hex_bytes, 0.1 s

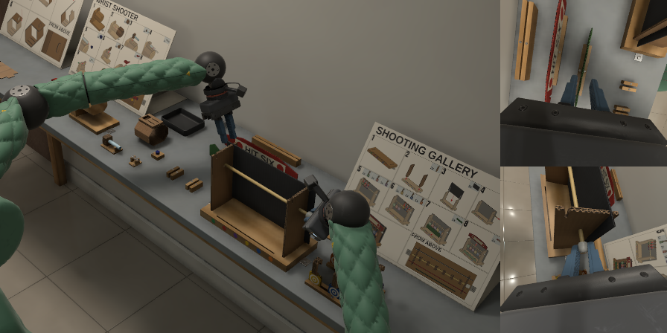R 189 972 1154, -22 67 70, 59 -48 65, 16. L -17 1021 1558, 27 93 -25, -68 0 -73, 24. Base. Camera 1124, 3 58 81, 100 -4 0

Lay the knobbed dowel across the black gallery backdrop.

81A800816800800800FFF800800800800800800C89800800800
